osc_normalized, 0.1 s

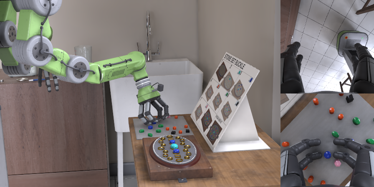R 518 -187 12, 14 -40 -91, -94 -34 0, 26, tips 18 -21 130, 18 21 131, -18 21 130, -18 -20 130. L 277 427 87, 0 0 -100, 0 -100 0, 126, tips 18 74 147, 18 -74 147, -18 -74 147, -18 74 147. Base. Camera -367 -1688 541, 46 86 -23, 87 -48 -4

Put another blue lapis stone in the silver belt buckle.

[0.000, 0.000, 0.000, 0.000, 0.000, 0.000, 0.66, 0.000, 0.025, 0.000, 0.000, -0.016, -0.001, 0.000, -0.018, -0.003, 0.000, 0.013, -0.004, 0.000, 0.000, 0.000, 0.000, 0.000, 0.000, -1.00, 0.000, 0.000, 0.000, 0.000, 0.000, 0.000, 0.000, 0.000, 0.000, 0.000, 0.000, 0.000, 0.000, 0.000, 0.000]
